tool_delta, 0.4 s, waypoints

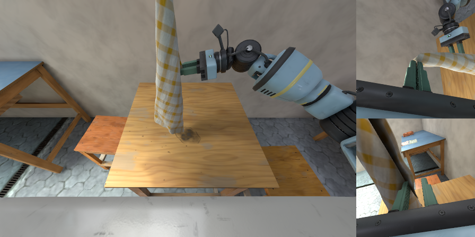R 4 221 394, -96 25 9, 10 1 99, 25. L -57 -32 340, 65 41 64, -22 91 -35, 2. Base. Head 0 52. Camera 1305, 0 78 62, 100 0 0

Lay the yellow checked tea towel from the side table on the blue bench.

R501500499501499501475 L500500500500500500503 B500500500 E499499
